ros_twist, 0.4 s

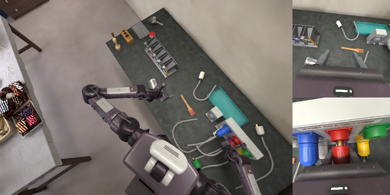R 400 -308 152, 42 -11 -90, -34 -94 -4, 49. L 445 243 279, 62 -23 -75, -34 -94 0, 74. Base. Camera 124 14 1393, 16 29 -94, 61 -78 -13

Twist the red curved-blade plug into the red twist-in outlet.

right_twist: {linear: {x: 0.036, y: -0.012, z: 0.003}, angular: {x: -0.02, y: -0.03, z: -0.02}}
right_gripper: {position: 0.039}
left_twist: {linear: {x: -0.001, y: 0.001, z: 0.000}, angular: {x: 0.00, y: 0.00, z: 0.00}}
left_gripper: {position: 0.074}
cmd_vel: {linear: {x: 0.000, y: 0.000}, angular: {z: 0.000}}
